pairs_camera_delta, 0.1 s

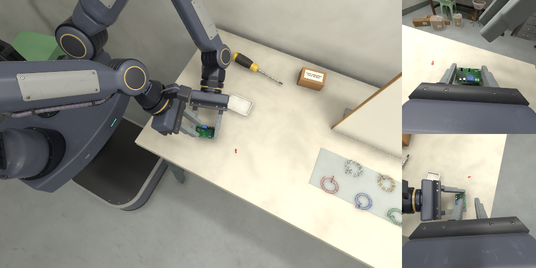R -17 -18 581, 57 41 71, -18 91 -38, 26. L 11 -5 671, -15 98 13, -98 -16 9, 59. Camera 649, -2 -38 -92

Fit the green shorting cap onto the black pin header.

R: position x=-20 y=+14 z=-13 rotation rx=-0.2 ry=+0.3 rz=-0.1 grip=+3 | L: position x=+0 y=+5 z=+12 rotation rx=+0.0 ry=+0.1 rz=-0.1 grip=-10
